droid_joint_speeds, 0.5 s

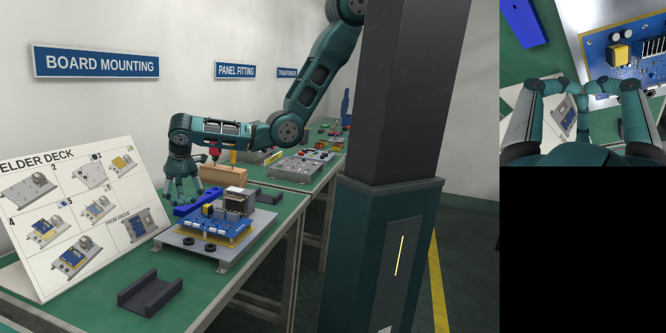R joints -70 19 77 -38 -89 -106, 283 359 882, -4 -6 -100, -99 12 3, 6, tips 0 -11 136, 10 6 136, -10 6 136. Torso joints 802. Base. Camera -623 646 1270, 84 -47 -27, -47 -88 6

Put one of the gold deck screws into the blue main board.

[-0.23, 0.05, -0.15, 0.02, 0.01, 0.06, 0.98, 0.000, 0.000, 0.000, 0.000, 0.000, 0.000, 0.000, 0.000, 0.000, 0.000, 0.000, 0.000, 0.000]
